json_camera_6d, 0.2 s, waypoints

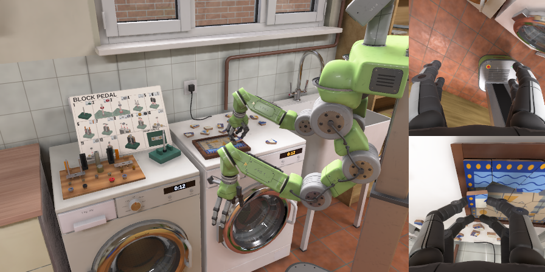R 164 -2 1624, -3 68 73, -92 27 -28, 31, tips 19 -22 147, 18 24 147, -18 12 144, -18 -12 144. L 92 296 1213, 1 90 43, 55 -37 75, 126, tips 18 74 147, 18 -74 147, -18 -74 147, -18 74 147. Base. Camera 1603, -1 -90 -43
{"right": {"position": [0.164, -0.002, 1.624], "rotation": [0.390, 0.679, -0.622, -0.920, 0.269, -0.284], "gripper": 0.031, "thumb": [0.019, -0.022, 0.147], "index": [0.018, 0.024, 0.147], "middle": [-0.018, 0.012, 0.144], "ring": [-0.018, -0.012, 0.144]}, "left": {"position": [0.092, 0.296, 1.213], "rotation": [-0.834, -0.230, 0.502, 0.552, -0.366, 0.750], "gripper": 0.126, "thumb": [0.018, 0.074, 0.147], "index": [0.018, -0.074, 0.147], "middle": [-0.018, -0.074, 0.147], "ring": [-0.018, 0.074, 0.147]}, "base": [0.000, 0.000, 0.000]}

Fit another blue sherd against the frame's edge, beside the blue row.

{"right": {"position": [0.165, 0.002, 1.628], "rotation": [0.393, 0.679, -0.620, -0.919, 0.270, -0.287], "gripper": 0.015, "thumb": [0.019, -0.015, 0.145], "index": [0.019, 0.013, 0.144], "middle": [-0.018, 0.012, 0.144], "ring": [-0.018, -0.013, 0.144]}, "left": {"position": [0.092, 0.296, 1.213], "rotation": [-0.834, -0.230, 0.502, 0.552, -0.366, 0.750], "gripper": 0.126, "thumb": [0.018, 0.074, 0.147], "index": [0.018, -0.074, 0.147], "middle": [-0.018, -0.074, 0.147], "ring": [-0.018, 0.074, 0.147]}, "base": [0.000, -0.001, 0.000]}
